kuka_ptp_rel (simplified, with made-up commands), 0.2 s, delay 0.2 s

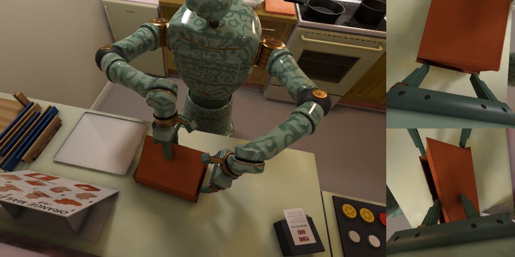R joints 122 15 -85 80 123 -104 10, 645 -12 139, 21 15 -97, 98 -3 21, 48. L joints 121 31 -99 73 144 -85 -29, 671 123 79, -1 -43 -90, -100 1 0, 99. Torso joints 99. Base. Camera 929 124 711, -56 -13 -82, -28 96 4

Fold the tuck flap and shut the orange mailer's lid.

R: PTP_REL {A1 0.01, A2 0.02, A3 0.00, A4 0.05, A5 0.01, A6 0.00, A7 0.02}
R: GRIP(47.7)
L: GRIP(98.9)
